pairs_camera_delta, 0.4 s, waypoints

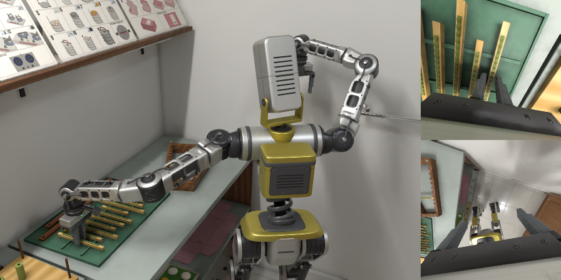R 375 -215 1702, 1 91 42, 100 -4 6, 110. L -478 362 1428, 1 91 42, -40 39 -83, 21. Base. Camera 960, -1 -91 -42

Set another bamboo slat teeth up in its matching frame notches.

R: position x=+0 y=+0 z=+0 | L: position x=+1 y=+2 z=+1 grip=-21
